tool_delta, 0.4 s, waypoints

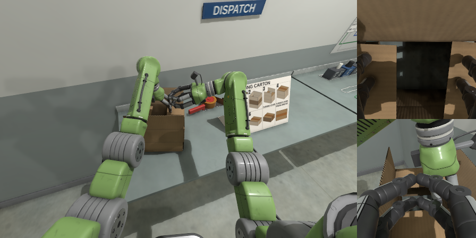R -26 383 489, -92 37 7, 7 0 100, 0, tips 18 -7 146, 18 6 146, -18 6 145, -18 -7 146. L -111 493 561, 1 98 21, 100 -1 0, 120, tips 19 68 146, 18 -68 147, -18 -69 146, -18 68 146. Base. Camera 697, 0 72 70, 100 0 0

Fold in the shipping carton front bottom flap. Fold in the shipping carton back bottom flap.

R515421547502500500500t500502499i500496498m500497499r500503499 L500499505500499500499t500500501i500500500m500498500r500500500 B500500500
